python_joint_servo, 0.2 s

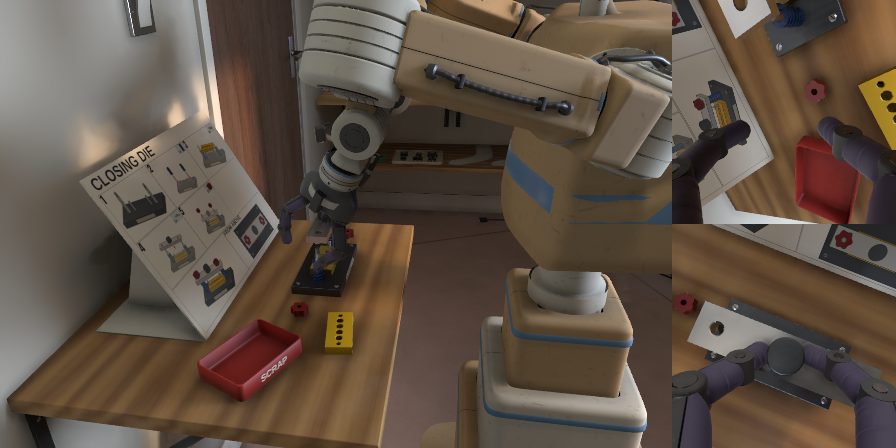R joints 117 -2 -113 108 -59 -14 -92, 428 -15 904, 47 18 -87, 35 -94 0, 21, tips 0 -18 145, 0 19 146. L joints 114 25 -111 122 -63 -17 162, 429 139 904, 44 -17 -88, -81 35 -47, 50, tips 0 34 146, 0 -33 147. Torso joints 438. Base. Camera 211 863 1301, 20 -88 -43, -98 -20 -4
right.servo_j([2.040, -0.026, -1.972, 1.879, -1.035, -0.237, -1.605])
right.gripper.move(0.021)
right.move_thumb(0.000, -0.018, 0.145)
right.move_index(0.000, 0.019, 0.146)
left.servo_j([1.987, 0.428, -1.932, 2.133, -1.095, -0.289, 2.831])
left.gripper.move(0.050)
left.move_thumb(0.000, 0.034, 0.146)
left.move_index(0.000, -0.033, 0.147)
torso.move(0.438)
base.move(0.000, 0.000, 0.000)

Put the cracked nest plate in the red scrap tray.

right.servo_j([2.072, 0.090, -1.973, 1.974, -1.032, -0.237, -1.635])
right.gripper.move(0.005)
right.move_thumb(0.000, 0.009, 0.131)
right.move_index(0.000, -0.019, 0.123)
left.servo_j([1.946, 0.433, -1.882, 2.016, -1.045, -0.153, 2.829])
left.move_index(0.000, -0.033, 0.146)
